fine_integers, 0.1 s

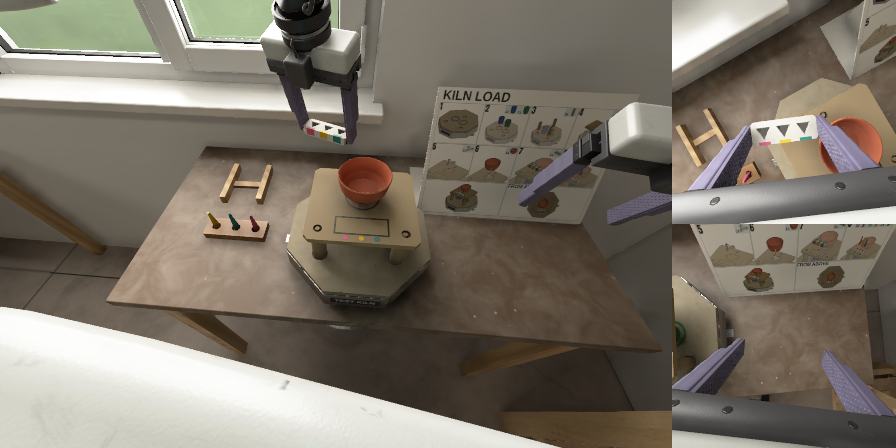R 465 -277 238, 30 -2 -95, -9 -100 0, 112. L 559 127 255, 27 -6 -96, -23 -97 0, 90. Base. Camera 142 16 524, 59 13 -80, 22 -98 0
46451,-27698,23817,30908,-1331,4827,11210,55880,12663,25468,30586,-3588,4397,8962,0,0,0

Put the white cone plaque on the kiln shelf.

46457,-27690,23821,30907,-1327,4840,11210,51516,9699,26370,30926,-1581,4314,7960,0,1,3
